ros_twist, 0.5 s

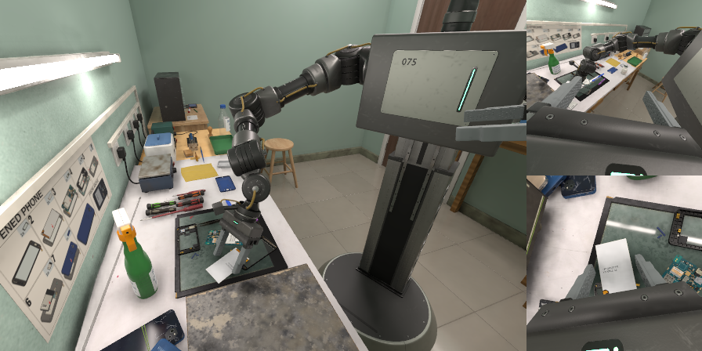R 649 -228 28, 53 -1 -85, -1 -100 0, 72. L 380 123 408, 6 -96 -26, -100 -7 3, 110. Camera 897 156 521, -62 -62 -48, -71 71 0

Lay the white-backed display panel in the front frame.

right_twist: {linear: {x: 0.003, y: 0.000, z: -0.007}, angular: {x: 0.00, y: 0.00, z: 0.00}}
right_gripper: {position: 0.072}
left_twist: {linear: {x: 0.000, y: 0.000, z: 0.000}, angular: {x: 0.00, y: 0.00, z: 0.00}}
left_gripper: {position: 0.110}
